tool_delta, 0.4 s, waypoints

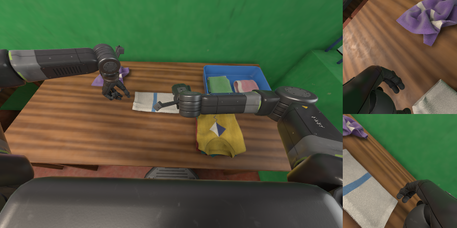R 27 477 357, 0 98 22, -16 -22 96, 62, tips 15 9 124, 24 86 125, 6 86 125, -10 40 66, -21 39 59. L -236 473 376, 36 93 -6, 92 -36 -17, 37, tips 15 -21 125, 23 -73 125, 6 -73 125, -10 -40 66, -21 -39 59. Base. Camera 566, 0 87 50, 100 0 0

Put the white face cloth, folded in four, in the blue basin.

R536522493510505449507t500496500i500503500m500503500r500500500l500500500 L502443434513484551501t500500499i500499500m500500499r500500500l500500500
